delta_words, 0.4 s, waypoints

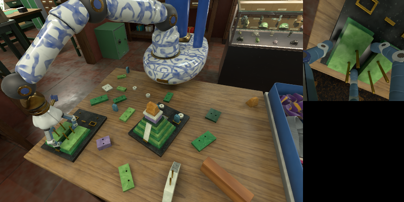R -402 476 336, -4 100 5, 93 5 -37, 80, tips 0 -53 147, 39 23 146, -39 24 146. Base. Camera 1318, -5 69 72, 100 7 0

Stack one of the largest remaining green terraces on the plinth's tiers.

R right 10 up 44 near 1 cw 1 close 4t500506500i500499500m500498500
